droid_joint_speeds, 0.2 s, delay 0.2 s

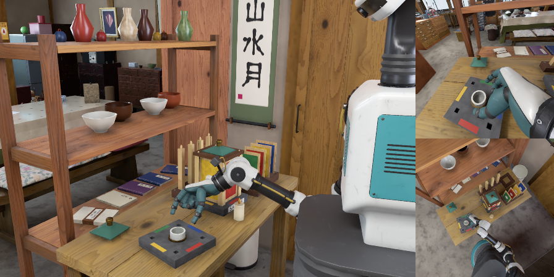R joints 3 11 114 24 -63 41, 504 -200 98, 25 61 -75, 93 -38 0, 50, tips 15 3 124, 14 91 125, 6 44 71, -10 41 61, -22 40 55. Torso joints 378. Base. Camera 134 771 640, 28 -92 -27, -96 -30 1

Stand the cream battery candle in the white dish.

[-0.33, -0.03, 0.28, -0.67, 0.11, 0.74, 0.50, 0.000, 0.000, 0.000, 0.000, 0.000, 0.000, 0.000, 0.000, 0.000, 0.000, 0.000, 0.000, 0.000, 0.000, 0.000, 0.000, 0.000, 0.000, 0.00]
